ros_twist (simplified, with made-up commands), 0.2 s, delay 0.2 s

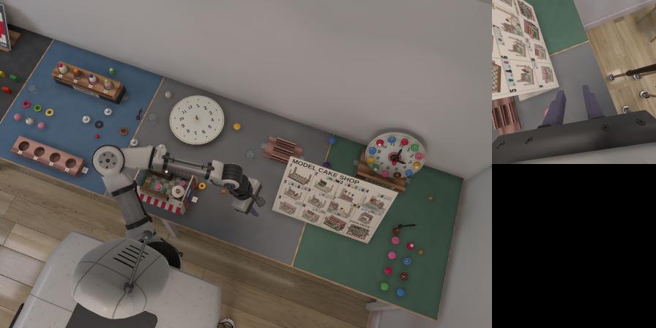R 551 -204 212, -7 -46 -88, -99 13 1, 31. Base. Camera 168 -247 1643, 34 9 -94, 34 -94 3

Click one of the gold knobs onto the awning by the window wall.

twist: {linear: {x: 0.000, y: 0.000, z: 0.000}, angular: {x: 0.00, y: 0.00, z: 0.00}}
gripper: {position: 0.031}
cmd_vel: {linear: {x: 0.037, y: -0.182}, angular: {z: 0.00}}
